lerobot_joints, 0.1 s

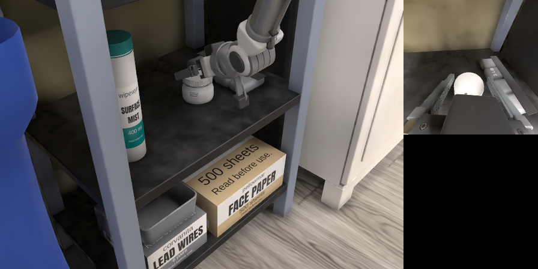R joints -34 75 -26 90 38 -30 12, 702 70 496, 82 -23 -52, -27 -96 1, 80. Torso joints 28. Camera 101 628 925, 58 -55 -60, -70 -72 -2
{"j1.pos": -34.2, "j2.pos": 75.0, "j3.pos": -26.3, "j4.pos": 89.7, "j5.pos": 37.6, "j6.pos": -29.7, "j7.pos": 11.6, "grip.pos": 99, "t1.pos": 27.6}

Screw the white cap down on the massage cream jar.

{"j1.pos": -26.7, "j2.pos": 72.4, "j3.pos": -20.7, "j4.pos": 92.6, "j5.pos": 15.9, "j6.pos": -37.3, "j7.pos": 17.1, "grip.pos": 99, "t1.pos": 27.6}
